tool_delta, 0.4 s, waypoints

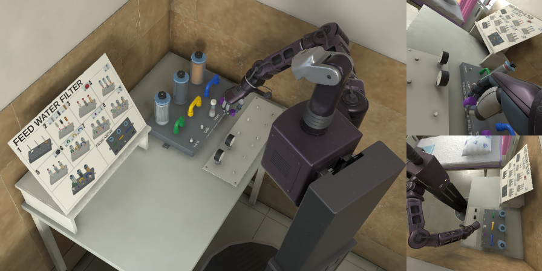R 200 1365 1133, 0 100 0, -95 0 -32, 15, tips 13 25 104, 20 52 105, 5 53 105, -8 34 50, -18 33 45. Base. Camera 1475, 5 80 60, 100 -7 0

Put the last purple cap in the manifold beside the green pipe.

R487591509500500500485t500509498i499496499m500495498r500501498l500501499 B500500500
